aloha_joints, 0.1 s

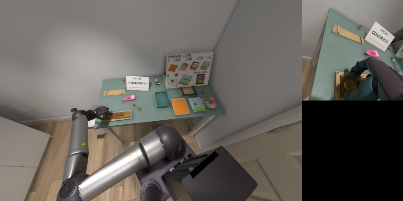R joints -86 89 -76 92 57 54 62, 503 232 47, 0 0 -100, 59 -81 0, 37, tips 14 21 124, 24 72 125, 6 73 125, -10 41 65, -21 40 59. Torso joints 718. Base. Head -32 56. Camera 2 119 791, 47 -30 -83, -53 -85 0
[-1.500, 1.556, -1.335, 1.613, 0.997, 0.949, 1.076, 0.38, 0.014, 0.021, 0.124, 0.024, 0.072, 0.125, 0.006, 0.073, 0.125, -0.010, 0.041, 0.065, -0.021, 0.040, 0.059, 0.718, 0.000, 0.000, 0.000, -0.563, 0.976]

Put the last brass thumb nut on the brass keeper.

[-1.520, 1.514, -1.374, 1.673, 1.007, 0.940, 0.975, 0.39, 0.015, 0.021, 0.124, 0.024, 0.073, 0.125, 0.006, 0.073, 0.125, -0.010, 0.040, 0.066, -0.021, 0.039, 0.060, 0.721, 0.000, 0.000, 0.000, -0.562, 0.976]
